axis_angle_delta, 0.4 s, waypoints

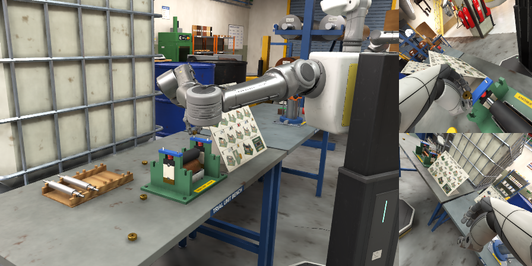R 407 -448 351, 0 0 -100, 57 82 0, 34, tips 14 26 134, 25 76 136, 7 76 136, -11 76 131. L 361 484 189, 0 -3 -100, -27 96 -3, 16, tips 16 -36 133, 26 -69 135, 7 -68 135, -11 -47 60. Base. Camera -851 1033 539, 87 -41 -26, -42 -91 2

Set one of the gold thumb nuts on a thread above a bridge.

right position: 0.0 0.0 0.0; rotation: 0.98 0.16 -0.06 0.1; gripper: 3.4; thumb: 0.0 0.0 0.0; middle: 0.0 -0.1 0.0
left position: 0.1 0.1 -0.6; rotation: 0.62 -0.62 -0.48 0.5; gripper: 0.1; thumb: -0.1 -2.7 -1.1; index: -0.3 1.5 -0.5; middle: -0.1 1.5 -0.7; ring: 0.0 0.1 0.0
base: 0.0 0.0 0.0
